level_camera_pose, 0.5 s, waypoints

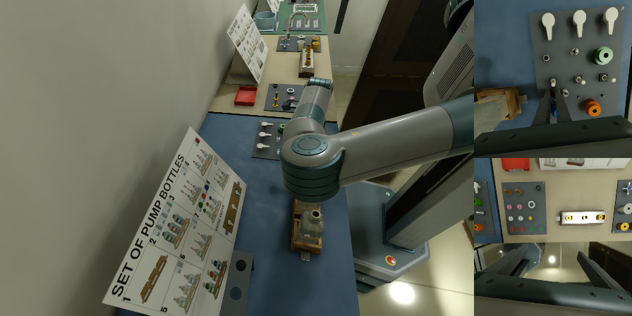R 412 386 1046, 0 100 0, 36 0 93, 128. L 209 639 558, 0 100 0, 14 0 99, 12. Base. Camera 662, -5 77 64, 100 7 0
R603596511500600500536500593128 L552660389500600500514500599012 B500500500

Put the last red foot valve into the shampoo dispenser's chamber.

L551628374500600500514500599000
